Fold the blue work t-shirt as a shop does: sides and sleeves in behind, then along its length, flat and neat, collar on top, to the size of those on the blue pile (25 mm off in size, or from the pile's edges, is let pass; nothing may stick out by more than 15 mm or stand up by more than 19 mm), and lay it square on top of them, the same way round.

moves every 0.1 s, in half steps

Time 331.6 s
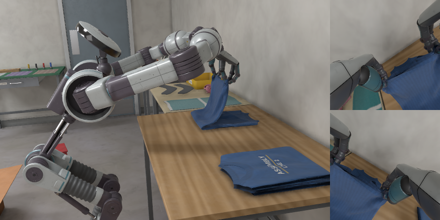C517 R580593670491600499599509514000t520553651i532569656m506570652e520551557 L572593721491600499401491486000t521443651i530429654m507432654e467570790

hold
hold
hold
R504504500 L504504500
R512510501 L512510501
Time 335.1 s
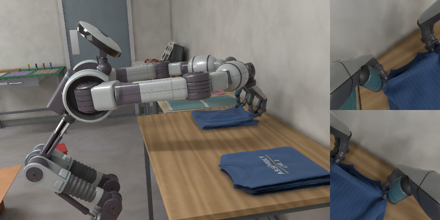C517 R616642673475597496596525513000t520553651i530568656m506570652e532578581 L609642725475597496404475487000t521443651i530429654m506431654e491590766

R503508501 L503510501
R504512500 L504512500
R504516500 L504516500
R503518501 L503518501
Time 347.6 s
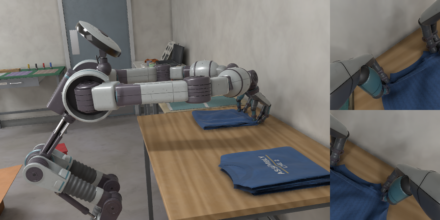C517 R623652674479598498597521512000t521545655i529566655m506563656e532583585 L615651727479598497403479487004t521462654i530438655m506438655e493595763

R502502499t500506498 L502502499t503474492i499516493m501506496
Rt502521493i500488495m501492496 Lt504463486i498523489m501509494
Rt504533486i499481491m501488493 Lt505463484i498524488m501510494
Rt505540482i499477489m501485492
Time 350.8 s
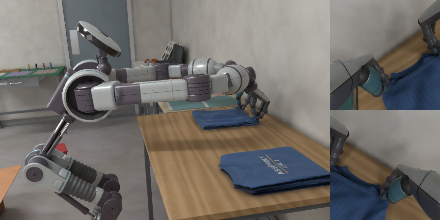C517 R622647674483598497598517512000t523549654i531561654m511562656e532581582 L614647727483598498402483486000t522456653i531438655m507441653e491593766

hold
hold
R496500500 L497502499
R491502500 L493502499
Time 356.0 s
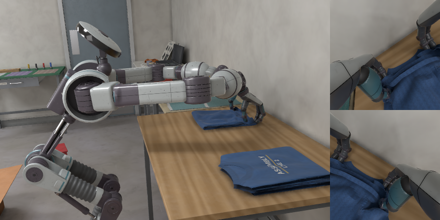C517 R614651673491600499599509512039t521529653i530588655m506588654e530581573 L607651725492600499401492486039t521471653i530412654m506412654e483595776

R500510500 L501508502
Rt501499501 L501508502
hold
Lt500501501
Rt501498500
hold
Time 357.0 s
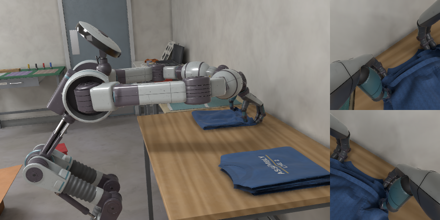C517 R614651673490599499599510512040t521528653i530588655m506588654e531581573 L607651725491600498401491486039t522471654i530413655m506412654e483595776

Rt502498501 Lt499502500
R501506502 L500508500
Li500499500
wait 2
R500506500501500502500t501502500i500498500m500499500 L497508499t500498500i499503500m500502500
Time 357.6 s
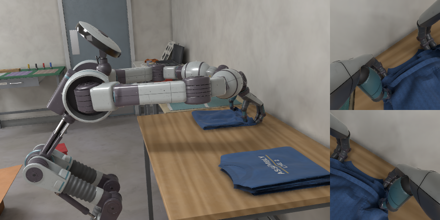C517 R614651673489599498599511512040t521528654i530588655m506588654e531581574 L607651725491600498401491486039t521472654i530413655m506412654e483595776

R498506501500500504500t500506500i500495500m500495500 L497510499501500502500t500494500i499506500m500505500
R496506500500500504500 L496510500500500504500
R496506500500500504500t500506500i500494500m500495500 L494508501t500494500i500507500m500505500
R497506499500500504500t501505500i500494500m500495500e502496504 L496508500500502504500t500494500i500507500m500505500
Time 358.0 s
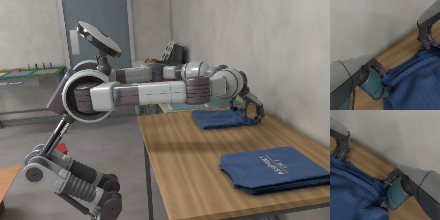C517 R613651673486599499598514513030t521533654i530583655m506583654e531582574 L606651725489599498402489486029t522467654i529419655m506417654e483595776

R496506500498500505500t500505500i500494500e501494506 L496508500500502504500t500495500i500507500m500505500
R496506500498500505500t500506499i500494499m500495500 L496508500501500506500t500494499i500507499m500505500
R496506502500500504500t500506499i500494499m500495500 L496510500501500506500t500493499i500507499m500505500
R496508500499500507500t500506500i500494500m500495500 L495510498499500507500i500507499m500505500
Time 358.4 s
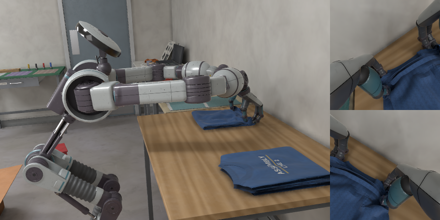C517 R612651673483598498598518512020t521538653i530577654m506578654e531581575 L605651724486599498402486486018t522462653i529426655m506423654e484595775

R496506500499500507500m500495500 L496508500499500507500m500505500
R496508502500500509500t500505500i500495500m500495500 L496508500500500509500t500495500i500506500m500505500
R496508500500500509500t500507500i500493500m500494500 L495508498500500509500t500495500i500501500m500505500
R496508500499500507500t500503499i500493499m500494499 L496510500499500507500t500494500m500506500
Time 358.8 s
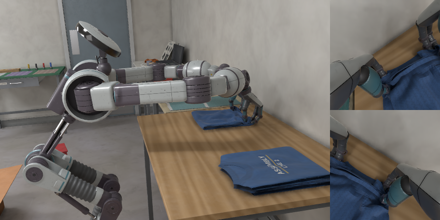C517 R611651673477597498596523512013t521540654i530572655m505574655e531581576 L603651724481598497403481486011t521460654i529430655m506428655e485594774

R496508500498500505500i500493499m500494499 L494510501499500507500t500499499m500506499
R496510500i500498499m500494500 L496512500501500506500t500499499m500506499
Rm500494500 L498512501m500506499
Rm500494499 L498512501m500506500
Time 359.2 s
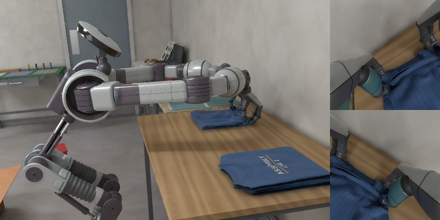C517 R610652673475597497596525512010t521539654i530570655m505568655e531581577 L603651724478597497404478486010t521461654i529429655m506433655e486594773

Rm501493499 Lm500506500
Rt500505499i500498500m501498499 Lt501490498i500505498m500503498
Rt502517495i499490497m501494497 L501512502t502476493i500514495m501507496
Rt503531489i499482492m501490494 Lt504464486i499522491m501510493
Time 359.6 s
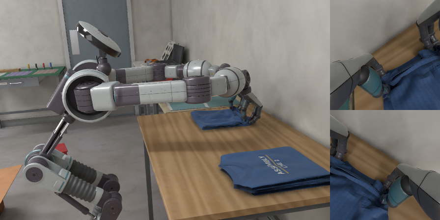C517 R610652673475597497596526512007t521540654i530569655m506566655e531581577 L603651724478597497404478486005t522459654i530431654m506436655e486594773

Rt504539484i499476489m501487493 Lt504462484i499523490m501512493
R502508499
Ri500479490
Ri502478490 L502510499
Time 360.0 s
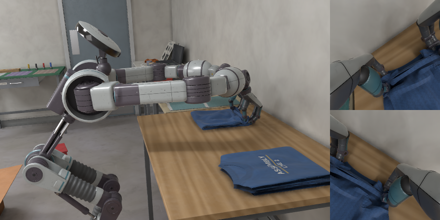C517 R610652673474597497596526512002t521543653i526566654m507564654e531582577 L602651724477597497404477486001t523457653i534434654m505437654e486594773

Rm500488494 Lt503463484m502512494
Rt505536484 Li494520491
hold
Rt504537484m501487494 Lm500513493
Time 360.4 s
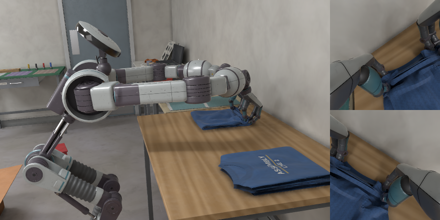C517 R610652673474597497596526512000t522543653i532564654m505564654e531582577 L602651724477597497404477486001t524457653i535435654m507437655e486594773

hold
Ri497479490m502488494 Li494520490
Rt504538484m503488494
Li494521490
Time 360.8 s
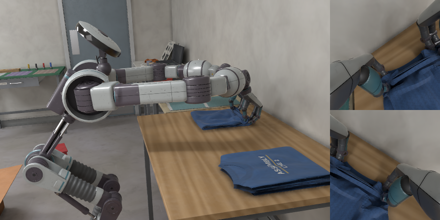C517 R610652673474597497596526512000t521544653i529565654m504562654e531582577 L603651724477597497404477486001t524457653i535435654m506437654e486594773

Ri500478490
Ri501477490 Lt503462484
Rm503488494
Rt505538483i499477489
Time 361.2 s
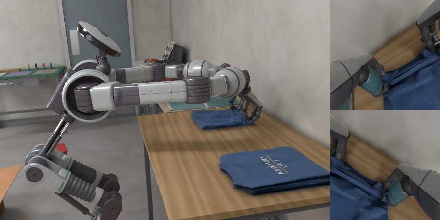C517 R610652673475597497596526512000t521544653i529564654m504562654e531582577 L603651724477597497404477486001t523457653i532434654m506437654e486594773

Rt505539483m503488494
Ri499477489
hold
Rm501487493
hold
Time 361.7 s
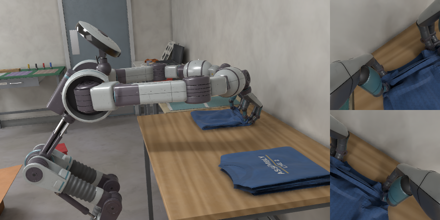C517 R610652673475597497596526512000t522544654i530564654m506562655e531582577 L603651724477597497404477486001t523457653i532434654m506437654e486594773

hold
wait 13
R501506502 L501506502
R503502501 L501502502
R503494501501500497500 L503498501
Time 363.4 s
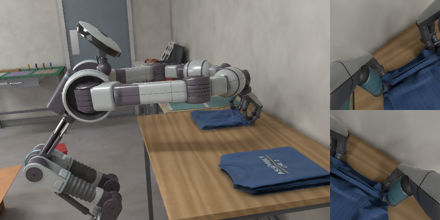C517 R610651673475597497596526512000t522544654i530564654m505561655e531581577 L603651724477597497404477486001t523456653i532434654m506437654e486594773

R503488501500500496500 L503490501501500497500m501513494
R502484499500500496500 L503484501500500496500
R500480500500500496500 L501478502500500496500i497523490
R500478500502500495500e499484492 L501478502500500496500t503463484i497523489m502513493
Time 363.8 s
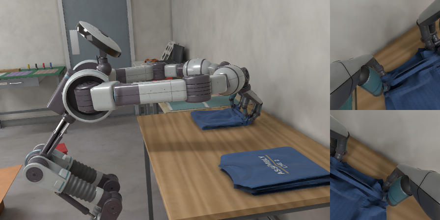C517 R611647673478598497597522512000t522545653i530564654m505561654e531580576 L603647724480598497403480486000t523456653i530433655m505438655e485593774

R500478500502500495500e496480491 L500478500i497524489
R500478500499500494500e498486495 L500480500501500497500
R501476502499500494500e498488496 L502478499502500495500
R498484501500500496500e500494496 L500484500t503462483
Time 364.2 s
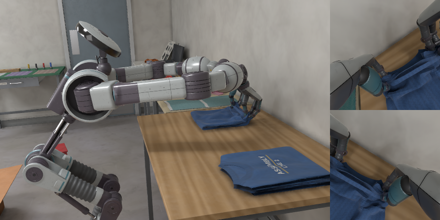C517 R611643673482598498598518512000t522545653i530564654m505561654e530577574 L603643724483599498402483486000t523456653i532434655m505439655e484591775

R502482499e498490495 L502482499499500498500
R502488499501500497500 L502486499499500498500
R500488500 L500488500
hold
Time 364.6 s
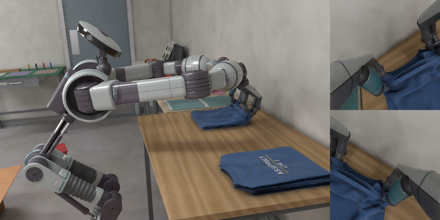C517 R611640673484599498598516512000t522545653i530564654m505561654e530575573 L603640724484599498402484486000t523455653i532434655m505439655e484589775

hold
R503500501
hold
hold
hold
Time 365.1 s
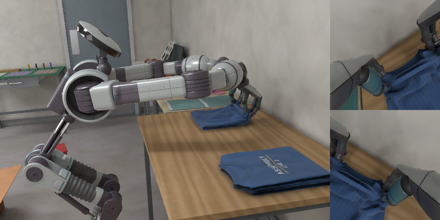C517 R611640673484599498598516512000t522545653i530564654m505561654e530575573 L603640724484599498402484486000t523455653i532434655m505439655e484589775

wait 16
R497494499499498498500 L498492501501500497500
R495484498501496497500 L496484500
R493474499500496496500 L494474501501500497500
R490468498500498496500 L491468500500500496500
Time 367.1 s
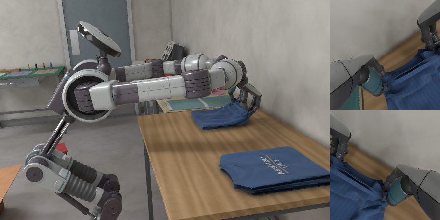C517 R610637673486599498598514514000t522545653i530564654m505561654e530574572 L603637724486599498402486486000t523455653i532434655m505439655e483588776

R487460499500500496500 L488460499500500496500
R484454498502500495500e493472484 L485454500500500496500
R481450497502500495500 L481448497500500496500
R479446496500500496500 L479446496502500495500
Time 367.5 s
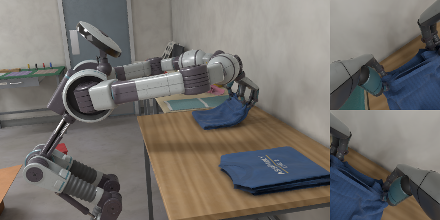C517 R607628672490600499598510514000t522545653i530564654m505561654e528569568 L600628724490599498402489486000t523455653i532434655m505439655e480585779

R477446497500500496500 L477446497502500495500
R475448498500500496500 L475448498500500496500
R472450497i498476489e489468485 L472448497498500496500
R472448495501500497500 L470450496501500497500
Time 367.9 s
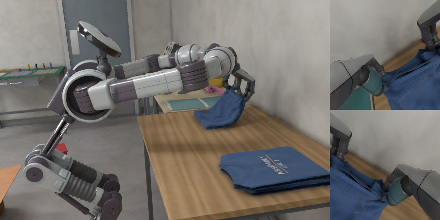C517 R602617672493600499599507514000t522545653i530565655m505561654e526563565 L595616723494600499401494486000t523455653i532434655m505438655e477580783

R470450496500500496500 L470450496501500497500m502513493
R470458496 L471458493
R474464496 L474464496499502498500
R479474496500500500500 L479472498
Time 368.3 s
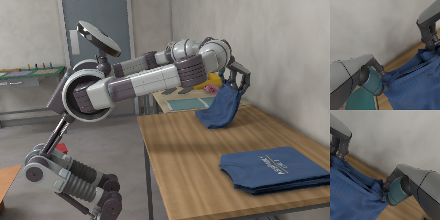C517 R596607671496600499599504514000t522545653i530564655m505561654e524558561 L589607722496600499401496486000t523455653i532433655m503440654e473576786

R483480497 L484478498500500500500
R488484499 L488484497
R495490498
hold
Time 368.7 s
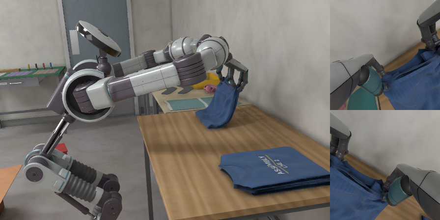C517 R593603670496600499599504514000t522545653i530564655m505561654e523557560 L586603722496600500401496486000t523455653i532433655m503440654e472575787

hold
L500500500
hold
R498500501
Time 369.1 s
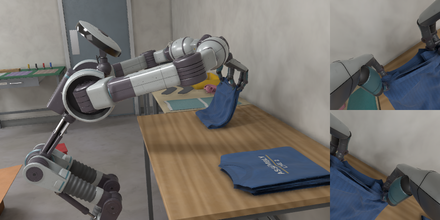C517 R593603670496600499599504514000t522545653i530564655m505561654e523557560 L586603722496600499401496486000t523455653i532433655m503440654e472575787

hold
hold
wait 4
R496494500 L496494500
R490488498501500497500e495490493 L490488498
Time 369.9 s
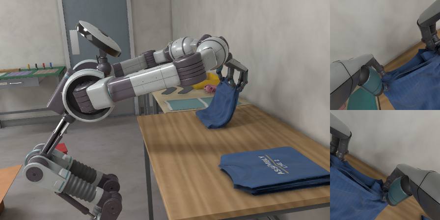C517 R593603670496600499599504514000t522545653i530564655m505561654e523557560 L586603722496600499401496486000t523455653i532433655m503440654e472575787

R485480496e491482491 L483480497501500497500
R479474496 L479474496
R474466496 L472466497
R472464495499498498500 L470462496499498498500
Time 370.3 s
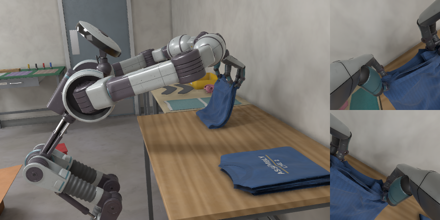C517 R589598670497600500599503514000t522545653i530564655m505561654e521553558 L581598721498600500401498486000t523455653i532433655m503440654e470573788

R471458493 L469458494
R471454493 L466456493
R469454494499498498500m502487493e486474489 L466452493501500497500
R469452494501498497500e485474487 L467452495501498497500e485472505
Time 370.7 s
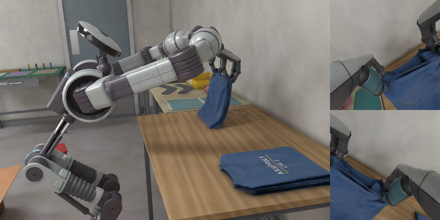C517 R583589668499600500599501516000t522545653i530564655m506561655e519549555 L574588720500600500401500485000t523455653i532433655m503440654e467569790

R472450495501498497500e486476489 L469452494
R475450493e487478490 L471450493500498500500
R475450493499498498500e488480492 L473452492501498497500
R475452493e488480492 L473450492501498497500
